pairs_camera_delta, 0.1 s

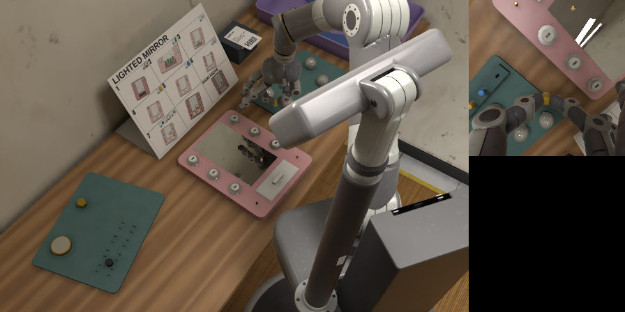R 127 -175 1529, -6 58 81, -100 0 -7, 6, tips 0 -17 175, 30 106 171, 0 13 177, -30 96 176. Base. Camera 1270, 0 -58 -81

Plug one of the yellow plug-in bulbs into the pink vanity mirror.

position x=-55 y=-1 z=+1 rotation rx=-0.1 ry=-0.7 rz=-0.1 grip=-6 thumb thumb_x=+0 thumb_y=+21 thumb_z=-9 index index_x=+0 index_y=-6 index_z=+3 middle middle_x=+0 middle_y=-32 middle_z=-18 ring ring_x=+0 ring_y=-2 ring_z=+1
